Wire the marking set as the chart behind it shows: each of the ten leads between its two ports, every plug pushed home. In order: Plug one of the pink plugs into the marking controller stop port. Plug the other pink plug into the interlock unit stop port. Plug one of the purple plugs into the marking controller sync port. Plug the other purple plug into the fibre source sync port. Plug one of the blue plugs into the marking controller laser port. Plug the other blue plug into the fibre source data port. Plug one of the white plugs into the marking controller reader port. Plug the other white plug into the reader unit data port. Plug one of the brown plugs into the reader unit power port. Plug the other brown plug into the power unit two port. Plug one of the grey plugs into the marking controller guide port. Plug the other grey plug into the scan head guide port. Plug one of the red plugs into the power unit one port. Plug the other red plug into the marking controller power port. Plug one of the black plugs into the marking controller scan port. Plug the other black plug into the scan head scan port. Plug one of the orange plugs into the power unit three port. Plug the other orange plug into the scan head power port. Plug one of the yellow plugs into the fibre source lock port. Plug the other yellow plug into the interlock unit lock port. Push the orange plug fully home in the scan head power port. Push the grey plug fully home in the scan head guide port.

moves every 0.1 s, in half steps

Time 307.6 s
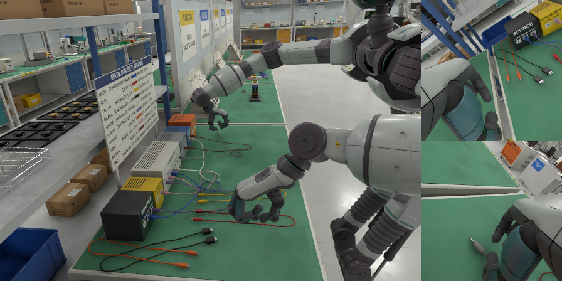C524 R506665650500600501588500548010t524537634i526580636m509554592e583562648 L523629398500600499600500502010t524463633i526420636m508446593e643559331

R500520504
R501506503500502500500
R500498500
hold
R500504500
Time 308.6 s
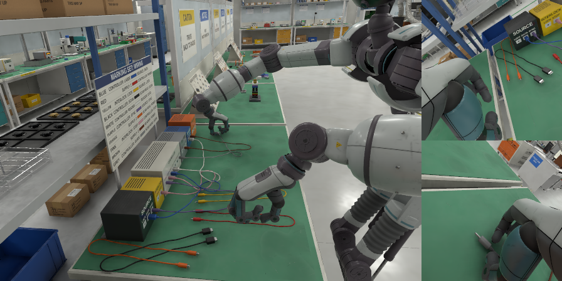C524 R507672651499600501589500546010t524537633i526580636m509554592e581567646 L524629398500600499600500502010t524463633i526420636m508446593e643559331

R500512500
hold
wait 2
Rt500503500
Rt500506500i500496500
Rt500506500i501495500
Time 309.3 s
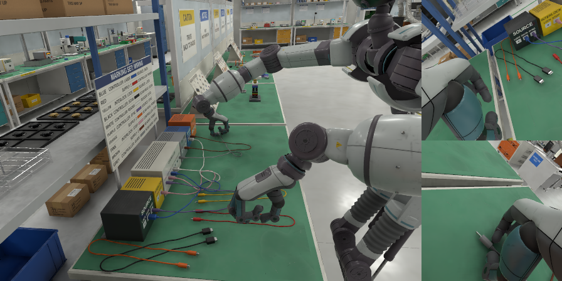C524 R507673651499600501589501545009t524538633i526579635m509554592e581568646 L524629398500600499600500502010t524463633i526420636m508446593e643559331

hold
Rt500502500i501495501
Rt500502500i500496501
Rt500503500i500496501
Rt500504500i500495500
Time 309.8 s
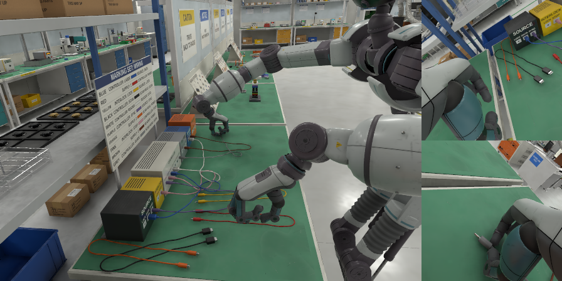C524 R507673651499600500589501545000t524544634i527572636m509554592e581567646 L524629398500600499600500502010t524463633i526420636m508446593e643559331

Rt500504500i501495500
Rt500499500i500498500
Rt500503498i500497499
Rt501506496i501494497m500500496
Rt501510495i502492495
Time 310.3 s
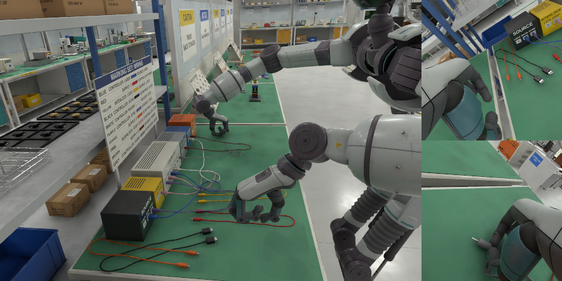C524 R507674651499600500589501545000t524546633i527568635m509554592e581568646 L524629398500600499600500502010t524463633i526420636m508446593e643559331

R500496500i501492496m500500496
R500490500m500500496
R500476500i501493497m500500496
R500462500m500500496
R499444497501494498500m500500496e508466512
